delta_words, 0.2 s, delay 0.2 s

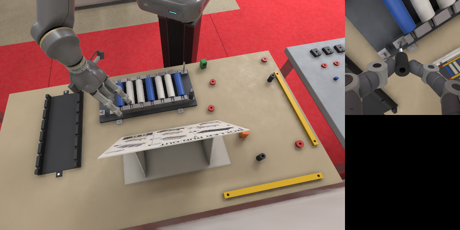R -286 595 369, 6 100 -3, 90 -6 -44, 15, tips 0 -21 175, 30 95 177, 0 17 177, -30 95 176. Base. Camera 1594, -3 90 44, 100 3 0

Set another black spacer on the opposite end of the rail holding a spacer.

R right 2 down 13 away 1 tipleft 1 close 15t500515494i500500500m500478490r500500500 B500500500
